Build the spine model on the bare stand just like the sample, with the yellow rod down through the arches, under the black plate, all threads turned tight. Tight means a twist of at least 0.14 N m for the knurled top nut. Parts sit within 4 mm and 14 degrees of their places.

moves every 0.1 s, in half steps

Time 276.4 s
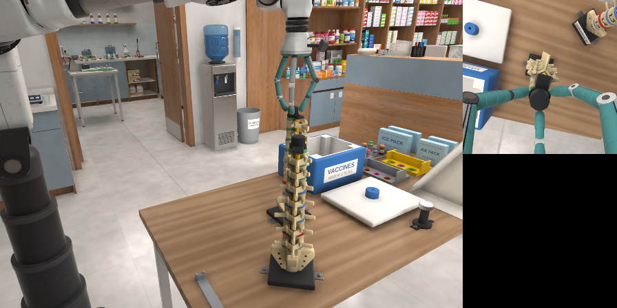C521 R544551470499600500406499467037t500475700i522512700m478512700e495474392

R497498501501374498500
R496496500500412500500
R496496500500450500500
hold
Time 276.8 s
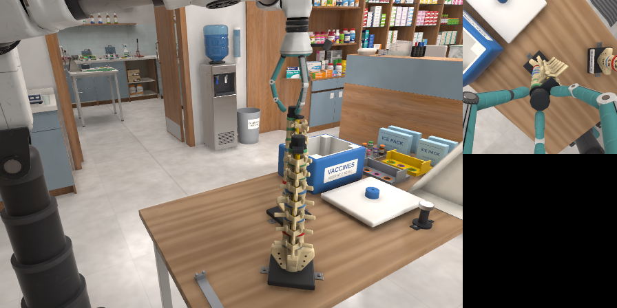C521 R544551470500600500430500429037t500475700i522512700m478512700e495475391

hold
hold
hold
Rt500502500i498499500m503499500
Rt500505500i495498500m505497500
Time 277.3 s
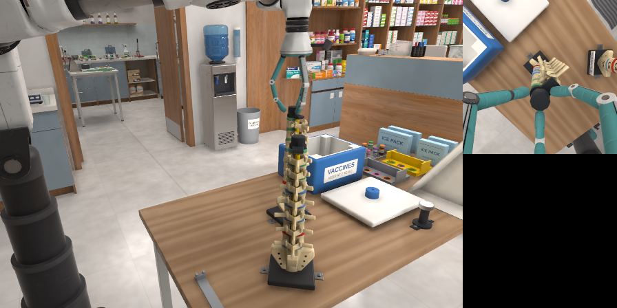C521 R544551470500600500432500426034t500477700i521512700m480512700e495475391

Rt500505500m505497500
Rt500505500i496497500m505497500
Rt500501500i496497500m505497500
Rt500503499i496498499m505497498
Rt500508497i491495496m509495496
Rm509495496
R497498501500504500500t500507498
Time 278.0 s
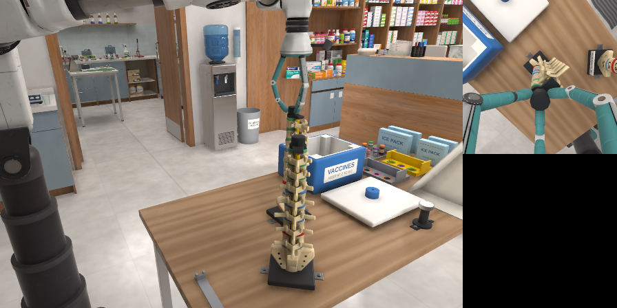C521 R544551470500600500432500426025t500481699i517510699m484509700e495475391

R497496501500526500500
R496496500500556500500m509494497
R496496500500596500500e498490504
R496496500500626500500
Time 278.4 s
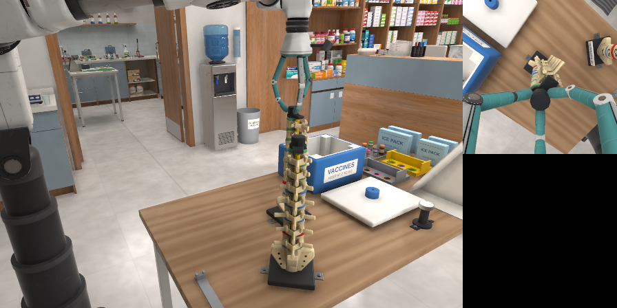C521 R544551470499600500416500446025t500481699i517509699m484510699e495475391

R496496500498646499500
R496498500498656499500e497488507
R496496500498660499500i490497498m508494497
R496496500500660500500
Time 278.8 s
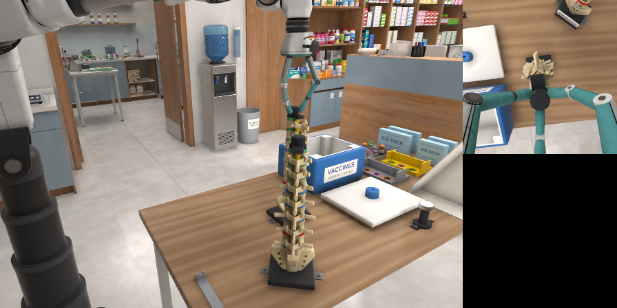C521 R544551470500600500403500524025t500481699i517509699m484509699e495472392

R496496500500660500500e497490505
R496498500500660500500
R496498500500660500500e497486507
R496496500500660500500
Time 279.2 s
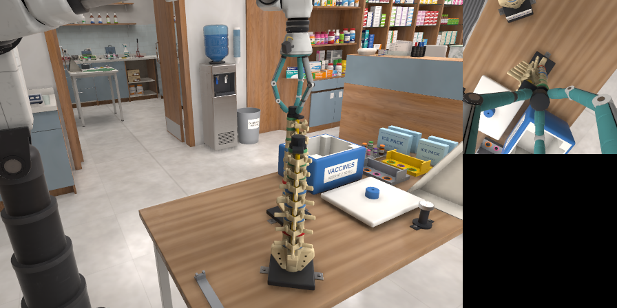C521 R544551470500600500447500585025t500481699i516510699m484509700e495470392

R496496500500662500500e496482509
R495498502498662499500
R495498502498662499500e494482513
R495496502500660500500
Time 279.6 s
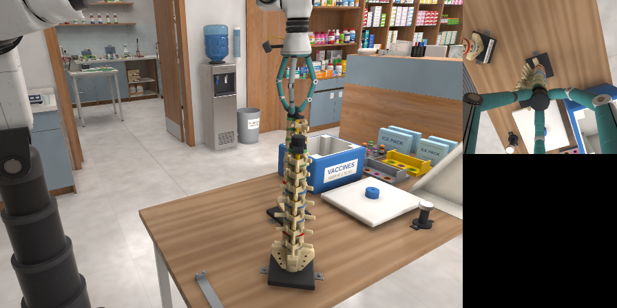C521 R544551470500600500543500590025t500481699i516510699m483509700e494467393

R496498500500660500500e495484511
R496498500500660500500i493496497
R495496502500660500500e494482513
R495498502500662500500
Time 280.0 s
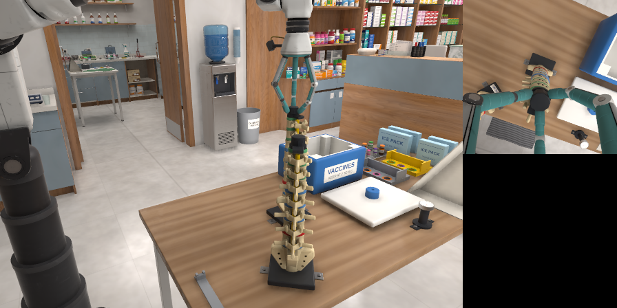C521 R544551469499600500597501525025t500482699i516510699m483510700e493464394

R496498503501662498500e493478514
R496496503498662499500
R496496503498660499500
R496498503500660500500e490478517
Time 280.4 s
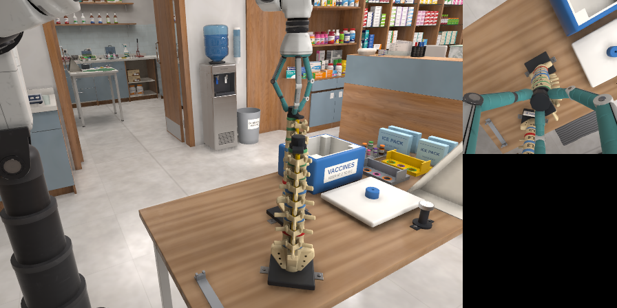C521 R544551470499600500581500441025t500482699i516510699m483510700e491460396

R497498501501660498500
R497496501501658498500
R497496501498644499500e487480518
R497498501500622500500
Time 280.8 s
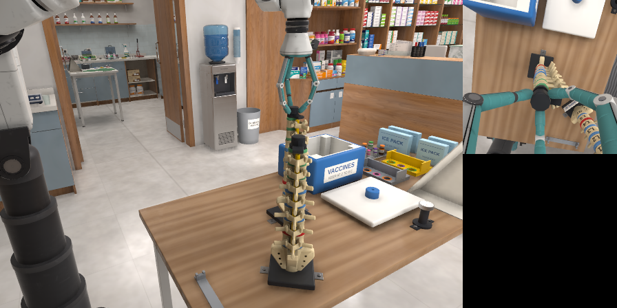C521 R544551470500600500508500400025t500482699i517510699m484510700e489456399

R497496501500582500500t500505499i491496498m510493497
R497496501500546500500e495494511
hold
hold
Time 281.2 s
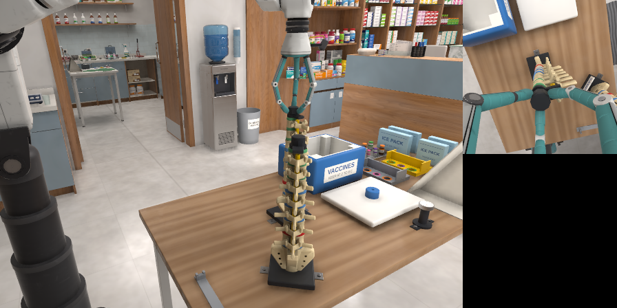C521 R544551470500600500474500404025t500482699i517510699m484510700e488453400

R496498500
hold
Rt500504499i492497498m507495498
R497498501500494500500t500502499i497499499m503498499
R497498501500484500500t500499500i500501500m499500500
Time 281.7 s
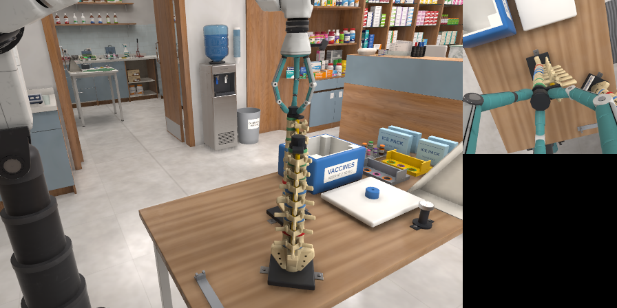C521 R544551470499600500473500404026t500481699i517510700m484510700e488453400

R497498501500456500500t500499500i501501500m499501500
R496498500500428500500t500498500i502501500m499501500
R496498500500394500500t500498500i503501500m498501500e511524487
R496496500501370498500t500496500i504502500m496502500
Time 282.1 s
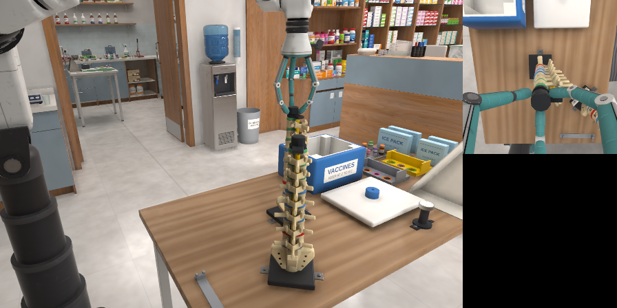C521 R544551470499600500506500400031t500479699i519512700m482511700e489455399

R498496499501356498500i502501500e512528484
R496498500500348500500i501500500
R497498501500346500500t500499500e511532490
R497496501500344500500
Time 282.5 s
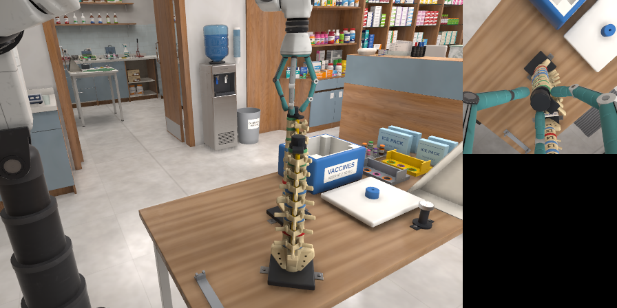C521 R544551470500600500576500435037t500476699i522513700m478513700e491459396

R497496501500344500500e511530492
R496496500500344500500
R496498498500344500500e508524493
R496498498500344500500
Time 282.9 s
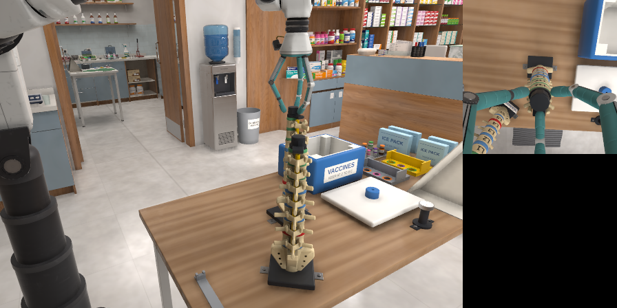C521 R544551470500600500600500505037t500475699i522513700m478513700e493463394

R497496501500344500500
R497496501500344500500e506524496
R497498501500344500500
R497496501500344500500e505522498
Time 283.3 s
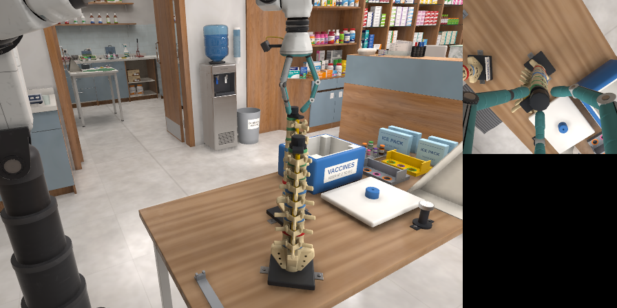C521 R544551470500600500562500579037t500475699i522513700m478513700e494466393

R496498500500344500500
R496498500500344500500e504520500
R496498500500344500500
R497498501500344500500e502516501
